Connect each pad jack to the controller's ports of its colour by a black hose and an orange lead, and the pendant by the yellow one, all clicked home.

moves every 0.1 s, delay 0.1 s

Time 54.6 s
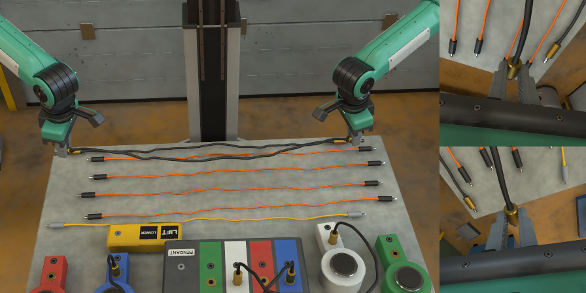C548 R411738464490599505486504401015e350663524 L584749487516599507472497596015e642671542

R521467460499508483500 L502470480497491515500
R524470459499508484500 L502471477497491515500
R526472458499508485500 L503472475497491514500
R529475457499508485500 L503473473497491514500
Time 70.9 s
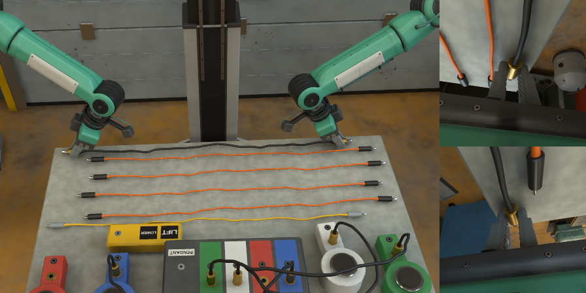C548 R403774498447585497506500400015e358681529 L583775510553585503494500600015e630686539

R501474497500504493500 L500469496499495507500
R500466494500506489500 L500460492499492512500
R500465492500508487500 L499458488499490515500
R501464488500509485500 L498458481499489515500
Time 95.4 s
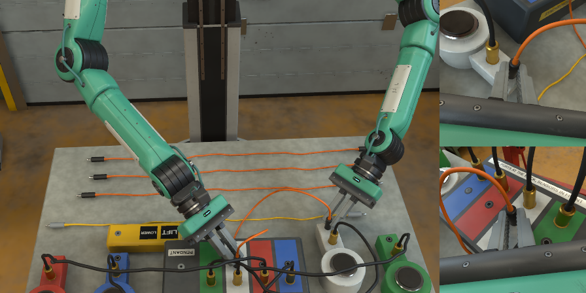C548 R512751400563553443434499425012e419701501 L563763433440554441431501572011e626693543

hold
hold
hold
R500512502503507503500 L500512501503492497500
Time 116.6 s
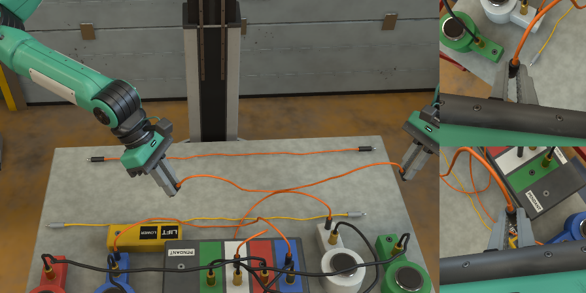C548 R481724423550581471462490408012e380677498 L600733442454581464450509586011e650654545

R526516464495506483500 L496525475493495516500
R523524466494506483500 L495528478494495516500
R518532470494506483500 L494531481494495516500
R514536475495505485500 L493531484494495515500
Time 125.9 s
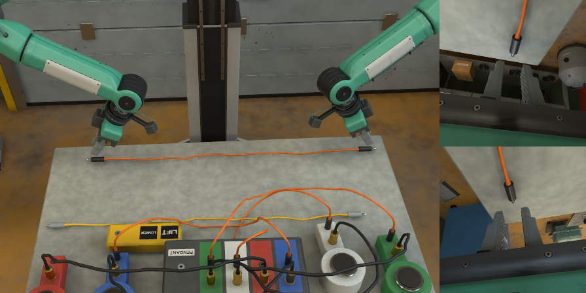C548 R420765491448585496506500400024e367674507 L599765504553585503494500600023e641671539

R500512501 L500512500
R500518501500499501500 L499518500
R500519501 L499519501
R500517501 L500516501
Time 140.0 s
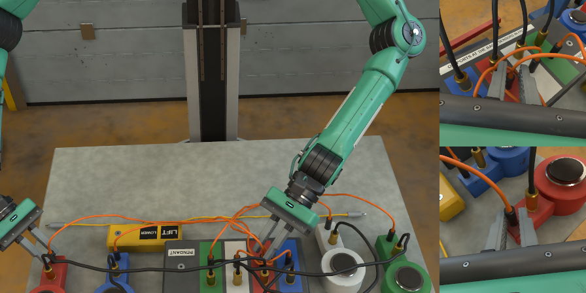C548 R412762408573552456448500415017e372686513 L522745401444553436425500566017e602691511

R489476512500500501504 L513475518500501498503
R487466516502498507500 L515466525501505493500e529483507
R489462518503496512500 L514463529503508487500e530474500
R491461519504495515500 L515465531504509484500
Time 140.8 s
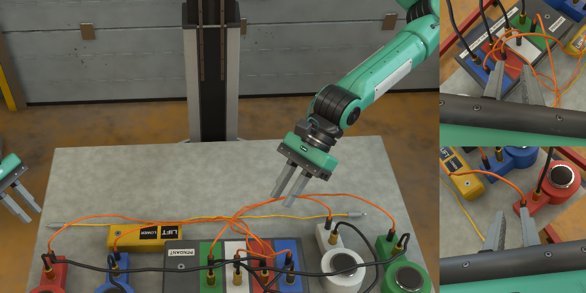C548 R404738421559573465456492410021e349659523 L532723421452571449439515578023e623677516

R498470533504495515500e487469510 L519488545505510483500
R499475536504495515500e489474512 L520494545505510483500
R500481539505495515500 L520500545504510484500
R501487540505495515500 L522505544504510484500
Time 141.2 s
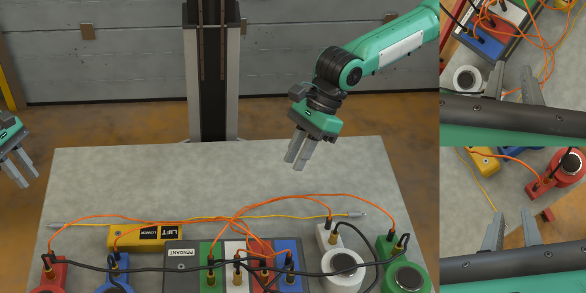C548 R403726435542587473465488407024e342644529 L540717439465584459455523586023e632667520

R502493542505495516500 L523510544504510483500
R502501543505495516500 L523514542505509483500
R502508541505495515500 L523517539505509484500
R502516539505495515500 L524522536504510484500
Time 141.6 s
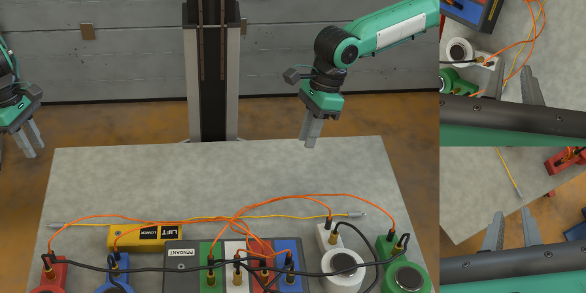C548 R402723452522596481474487404024e339639535 L549721458481593468474526593023e638663525

R502523535504495516500 L525526533504510483500e505497505
R502529529504494516500 L525529530504509483500
R502534524505495516500 L526531526504509483500
R503538515505495515500 L526534521504509484500
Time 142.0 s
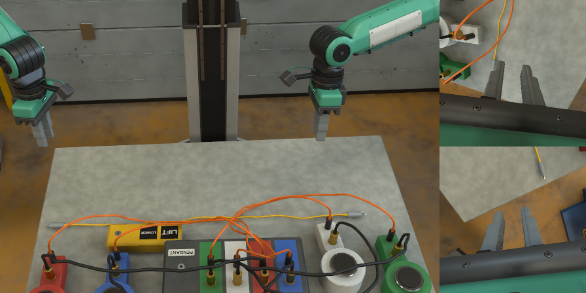C548 R402732467500599487485487402024e340642533 L559731472500597475494525597023e640662528

R502540507505495515500e519525468 L525537515504509484500
R501540498504495516500 L525539506504509484500
R502537489504495516500 L524539498504509484500
R502534481504496516500 L523537488503509483500
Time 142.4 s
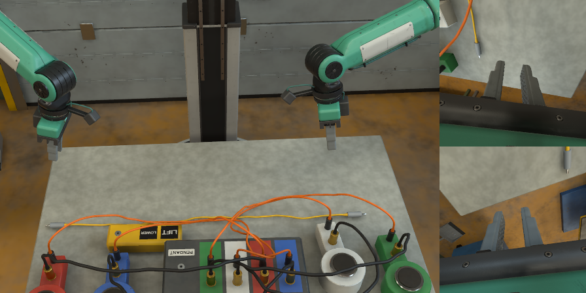C548 R403749469478597492495491401024e347652521 L570747478520596480512518598023e638666528

R502529473504495516500 L521533479503510483500
R501522466504495516500 L517527470504509484500
R501515462504495515500 L514520463503508485500
R502508458502497510500 L510512455502507489500
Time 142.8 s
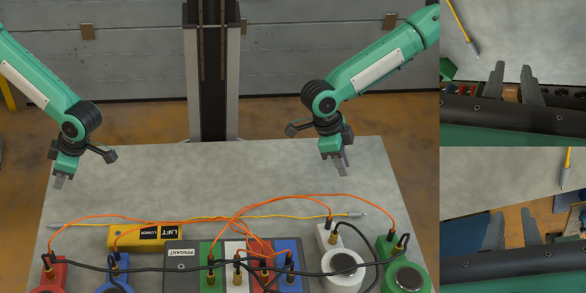C548 R404762458456590496503497400024e362664506 L579762470540590481529507595023e630672520

R502502457501498505500 L508504452501505493500
R501498466 L505499463
R501497479 L502496477500500499500
R501497491 L501496490
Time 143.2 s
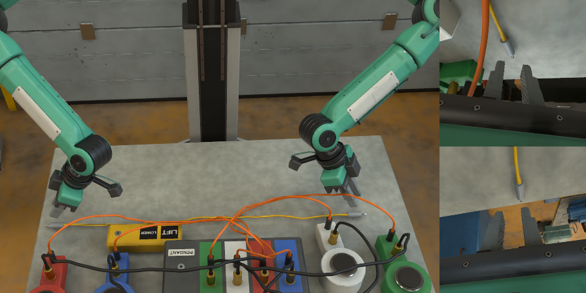C548 R405765441447585497507500400024e374668496 L583766451549585481537500593023e621673510

R501498498499500500500
L500499501
hold
hold
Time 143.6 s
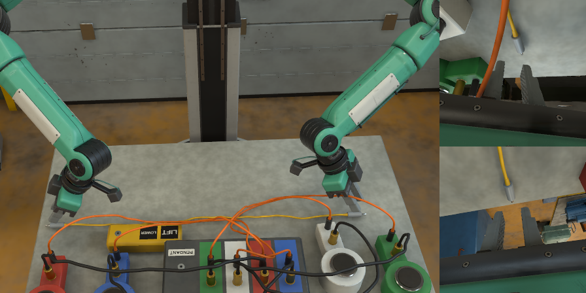C548 R405764438447585496507500400024e376668495 L583765448549585481536500593023e620673509

hold
R499499502
R499499503
hold
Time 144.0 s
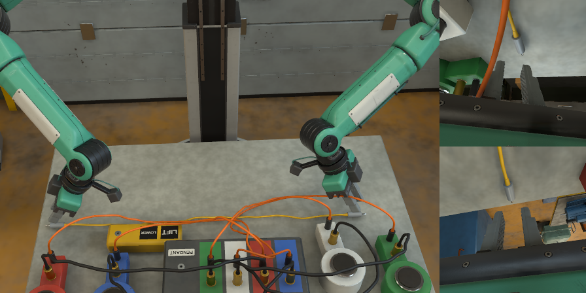C548 R405764438447585496507500400024e376668495 L583765448549585481536500593023e620673509

hold
hold
R500508500500501500500 L499509503500497500508
R500518500 L498518505500493500500
R500521501 L498521504
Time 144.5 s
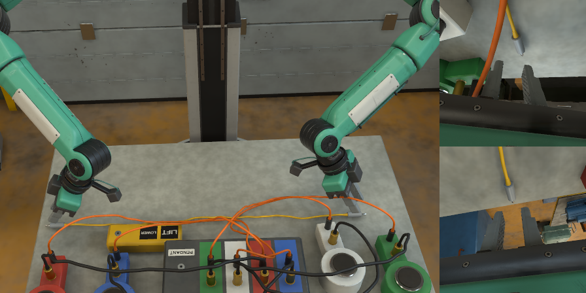C548 R405765438447585497506500400024e376668495 L583766448550585482535500594031e619673509

R500518501 L499517502
R500512501 L499513501
R500508502 L501509501
R500504501500500500500 L501504501
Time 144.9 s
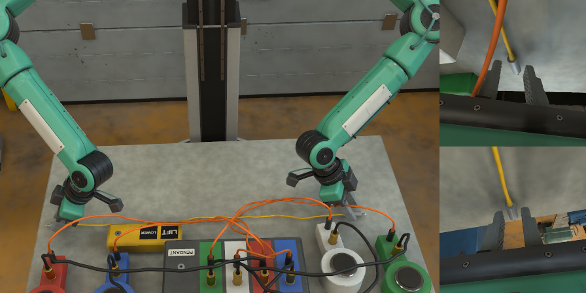C548 R405774438447585497506500400024e380672495 L582774449550585484530500595031e615678509

R500502501 L500501501
hold
hold
R500499501500500500476 L500499501499500500469
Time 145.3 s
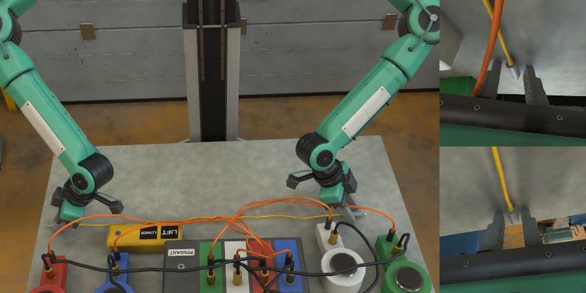C548 R405775438447585497505500400024e380673495 L582776449550585484530500595031e614678509

hold
L500499501500500500500
hold
hold
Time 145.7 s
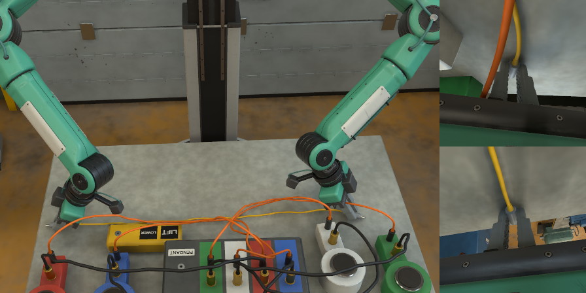C548 R405775438447585497505500400012e380673494 L582776449550585483530501595012e614678509

hold
R500498513 L500498517
R499497527 L499497534
R499495538 L498495547499499502500
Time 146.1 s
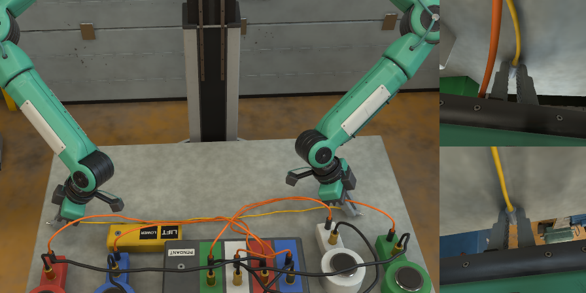C548 R405775442447585497506500400012e379673495 L582776453550585484531500595011e615678510

R498493543499501498500 L497491553499497505500
R498492544498502494500 L497488555499495509500
R499491543498504490500 L496485553498494511500
R500488541497504488500 L494479550498494512500
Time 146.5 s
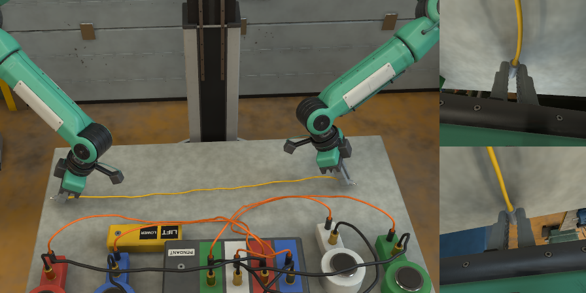C548 R403772459452588496504497400012e368670503 L580771475543589484525505597011e626677520

R500486540497504487500 L491472546498493513500
R500481538497504487500e469478530 L486464537497493513500
R501477536497504487500e471475530 L482458527497493513500
R502472532497504487500 L477454512498493513500
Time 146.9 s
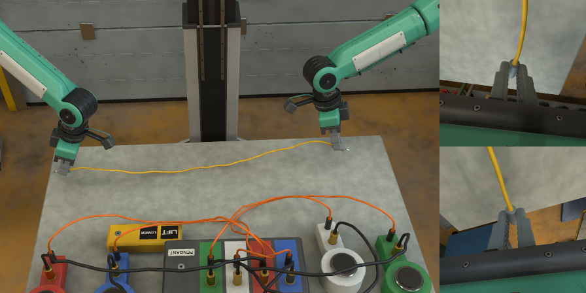C548 R403765476469595494497493400012e354663516 L575758493527595483514514598011e638671533

R504467526497504487500 L473453499498493513500
R506462517497504487500 L471455488497494513500e502487492
R508459509496504487500 L469458480497494514500
R510458499496504487500 L468461474497493514500
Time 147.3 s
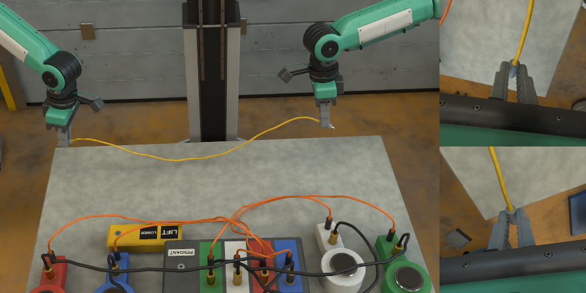C548 R405750485488599491489490401012e343651530 L563738491510598481501519598011e642664534

R511459492496504487500 L467465471497493514500
R513461485497504486500 L466468467497493514500
R514463480497504486500 L465471465497493514500
R515465474496504486500 L465474463497494513500
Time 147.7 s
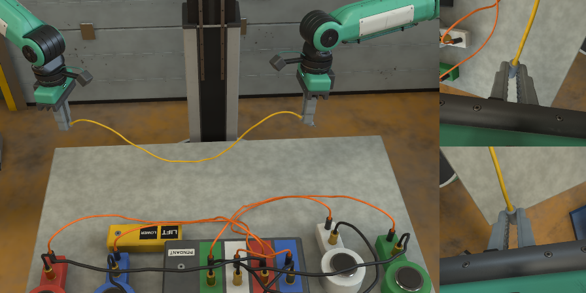C548 R410734481507599486481488403012e338641539 L549724477493597477486522597011e639663527

R516468471496504486500 L464477462497494513500
R518472469496504486500 L463480461497493514500
R519476467496504486500 L463483460496493514500e478508478
R521481464495504487500 L463487460496493514500e476509479
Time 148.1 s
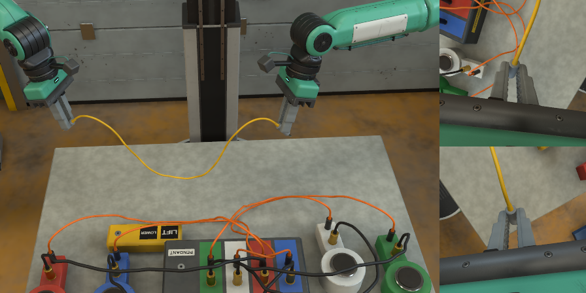C548 R417721468526595481473488405012e337638539 L533715460477593471472522594011e631666517

R521485462495504487500 L463490459496493514500e474512480
R522493462496504486500e508509478 L462495459496493514500e472515482
R522500462496505486500 L462498459496493514500
R522508464496505487500 L462502459497493513500
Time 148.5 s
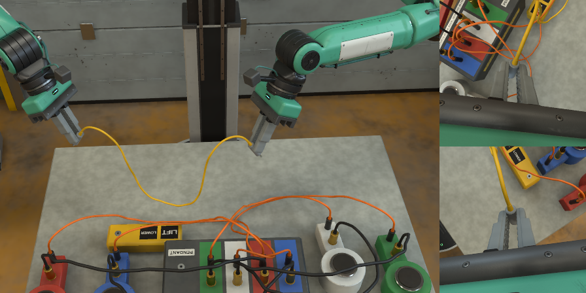C548 R426716452543586474465489407012e340641532 L517712442462585464459519589011e620671508

R521516468496504487500 L463507460497494513500
R520523472496504487500 L464512462496493513500
R518528476496504488500 L465516463496493513500
R516533480496504488500 L466521464496493513500
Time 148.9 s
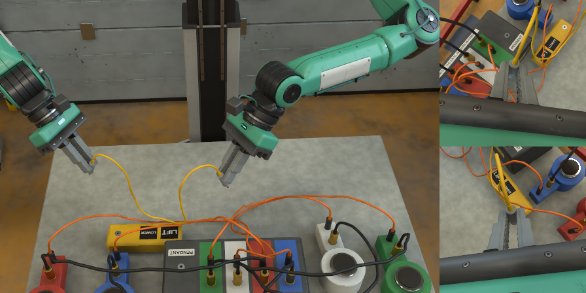C548 R435724438557575467457493410012e345649523 L501716423451575456447514583011e606678502

R514536484496504488500 L469526466496493513500
R512538487496504488500 L472532469496493513500
R510538488496504488500 L475537472496494513500
R508539490496504489500 L479542475497494512500
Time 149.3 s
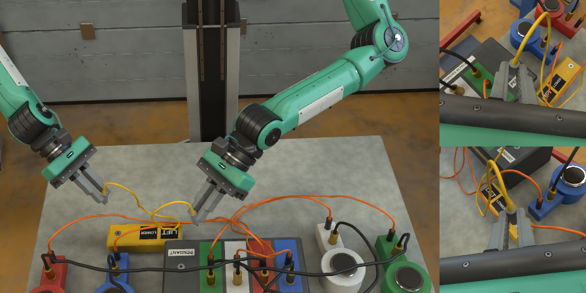C548 R441740430568561460451497413012e352663520 L488727408442562447437506577011e590688501

R507538492497503491500 L485543479497494511500
R505530495498502495500 L492535486498496507500
R504518497 L498523493
R503507499 L501511498499499500500
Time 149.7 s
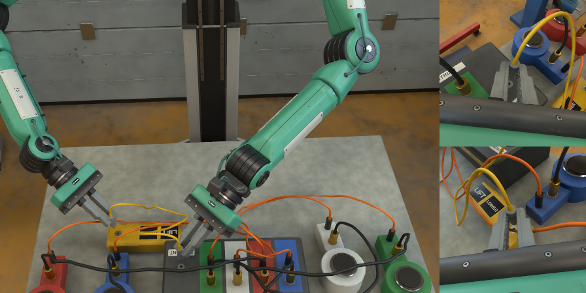C548 R444754426573552455448500415012e362683524 L481743399438553442431499573011e576694501

hold
R501499501500500500500
hold
hold
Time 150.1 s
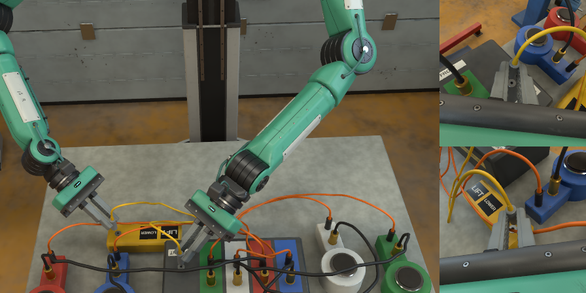C548 R444755426573552455448500415012e363685524 L482745399439552441431500572011e574694501

hold
R502498501
L501499503
hold
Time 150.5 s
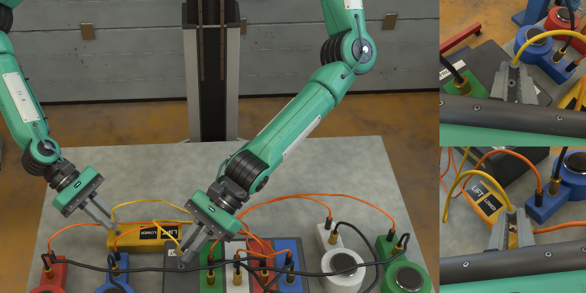C548 R444755426573552455448500415012e363685524 L482745399439552441431500572011e574694501

R501498501
L501498502
hold
R501501503 L501501503
R501505506 L501505505501500499500
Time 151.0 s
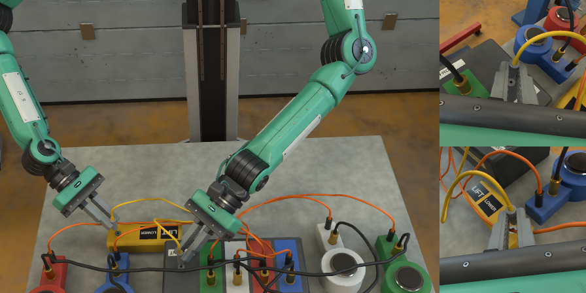C548 R444755426573552455448500415012e363685524 L482745399439552441431500572011e574694501

R502508506500500501500 L500507505
R503507504 L499506502
R503505502 L499505501
R503504500 L500504500
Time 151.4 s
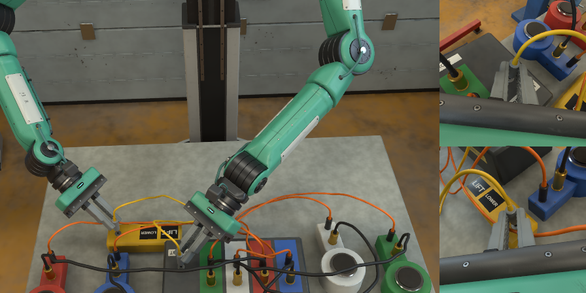C548 R445758427573552456448500415012e364686525 L481749400439554442431500572011e573695502

R502505500 L500504501
R501506501 L501507501500500499500
R500509501501502500500 L501510501501498499500
R501510501501506501500 L500510501502495499500
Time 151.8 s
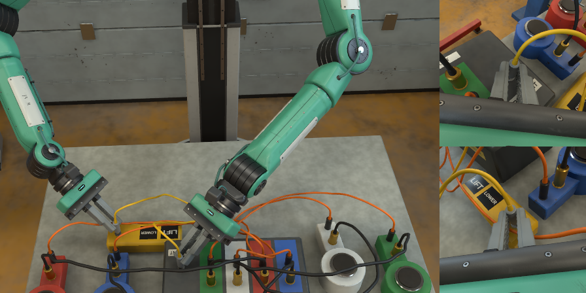C548 R445761427572552455448499415012e366688525 L481750400439554441431501572011e571695501

R501509501501509501500 L500511501501492499500
R501509501501509502500 L500511502501490499500
R501509501502503502500 L500512502502496499500
R501510501502494502500 L500513502504507499500
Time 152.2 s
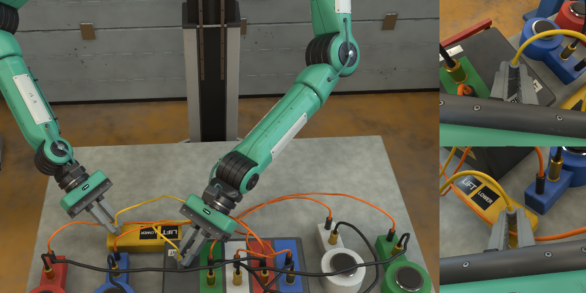C548 R445762427566553447438499421012e365688525 L481751400447554434423502563011e566700506

R502510501502488501500 L501513501504512498500
R502510501502491501500 L502513501503508497500
hold
hold
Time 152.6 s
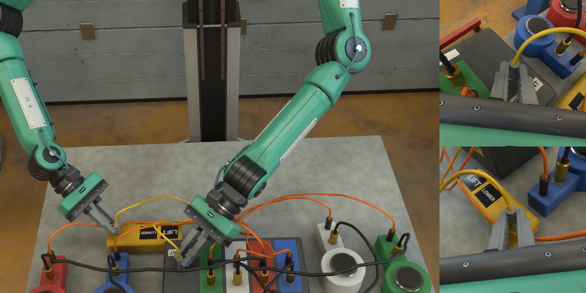C548 R445762427572553455448500415012e367689525 L481752400439554442431500572011e570694500

R501510501502501502500
R501510501502506502500 L500513502503495498500
R501511501502512503500 L499512503503488498500
R501511501502508502500 L500511503503492498500
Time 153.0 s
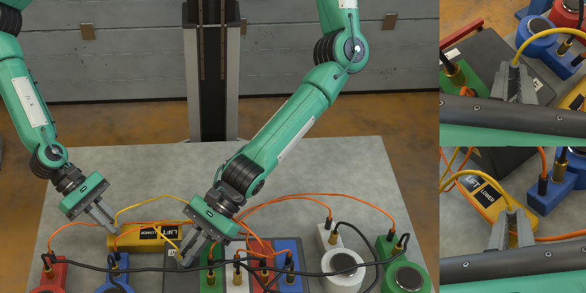C548 R445762427569553451443499418012e367689525 L481752400443554438427501569011e569695501

R500511502502496502500 L500511503504504499500
R501509501502489502500 L501510503503511499500
R501504501501491501500 L501504502501508499500e509487488
R501499501500496499500 L501498502500503499500e504498499
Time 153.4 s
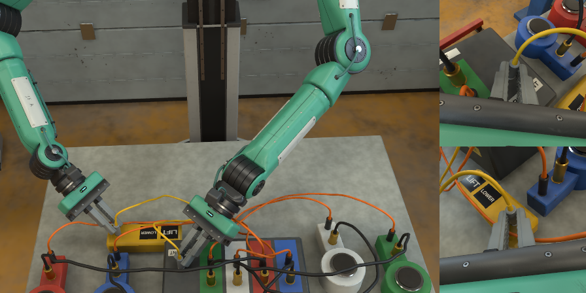C548 R445762427571553455447500415012e367689525 L481752400440553441430500571011e570694501

R501498501 L501497502500501500500e501501501
hold
hold
R501498501499501500510
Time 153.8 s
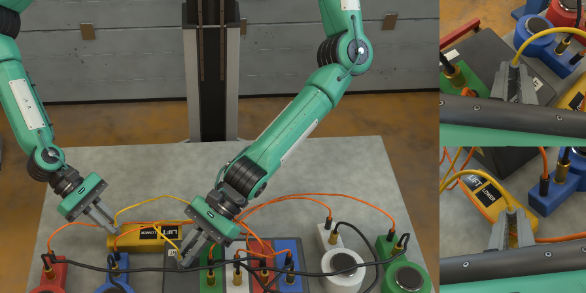C548 R445762427573553456448500415012e367689525 L481752400439554442431500573011e572694501

R501498501500500500508 L501498502
R501499502500500500500 L501498502500500500510
L501499502500500500507
L501497502
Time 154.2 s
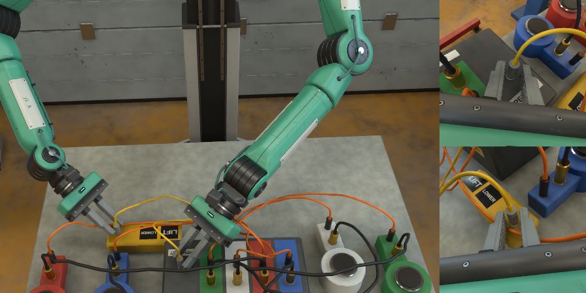C548 R445762427573552456448500415020e366689525 L481751400439554442431500573021e572694501

L499485501499500500500
L498473500499500501500
L499479501
L500491502
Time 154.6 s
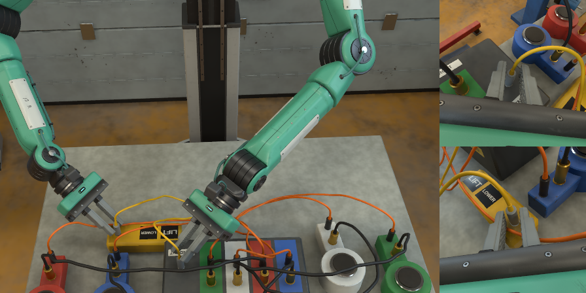C548 R445762427573552456448500415020e367689526 L481744400439553442431500572018e573694501

hold
L500499501
L500499501500500500490
hold
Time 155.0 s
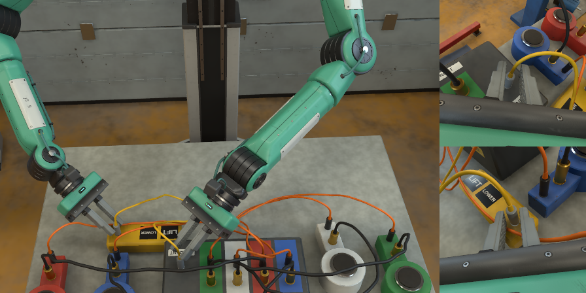C548 R445762427573552456448500415020e367689526 L480744400439553442431500573018e573694501

R501499501
hold
L501500502
L502504502
L502509502500500499493
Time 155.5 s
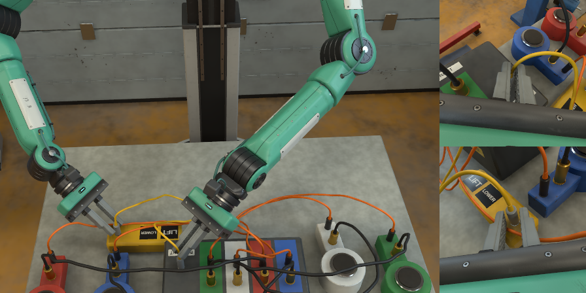C548 R445762427573552456448500415020e367689526 L480744400439553442431500573007e573694501

L502511503501500498500
L502512504502500498500
L502516503503500498500
L502518502503500497500
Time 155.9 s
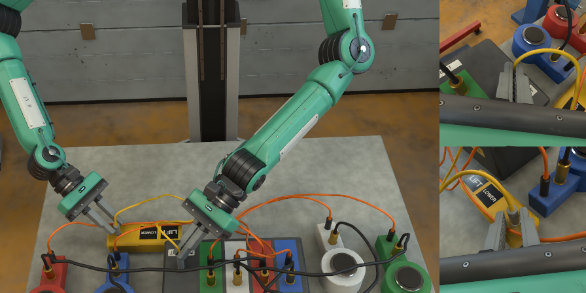C548 R445762428573552455448500415020e367689526 L480745400439554442431500572002e572694501

L503519503
hold
L504519504
hold
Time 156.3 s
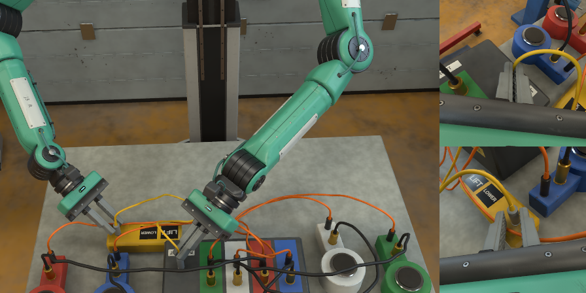C548 R445762428573552455448500415020e367690525 L480746400439553441431501572002e572693500

hold
hold
hold
R500500499
R500501498
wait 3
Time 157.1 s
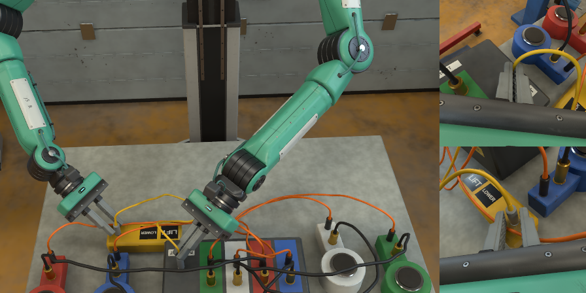C548 R445762427573552455448500415020e367690525 L480746400439553441431501572002e572694500

L503520502
L503521502
L505522504
L507522506
L507522504
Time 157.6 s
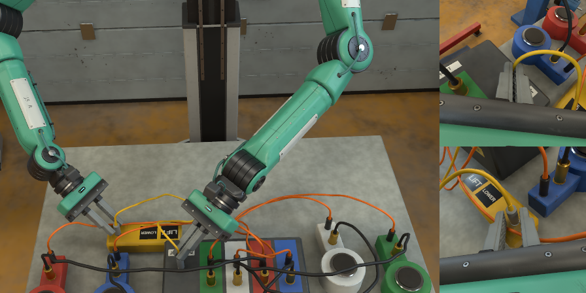C548 R445762427573552455448500415020e367690525 L480746399439553441431501572002e572693500

L506522501
L503522503
L501520506
L501514505503500497500
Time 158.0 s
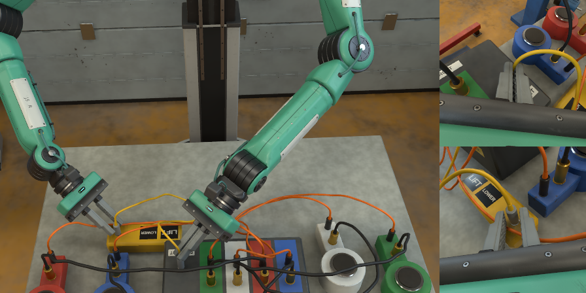C548 R445762427573552455448500415020e367690525 L480746399438552441431501573002e572693500

L501506503502500499500
L501501502501500500500
L501498502
L501497502
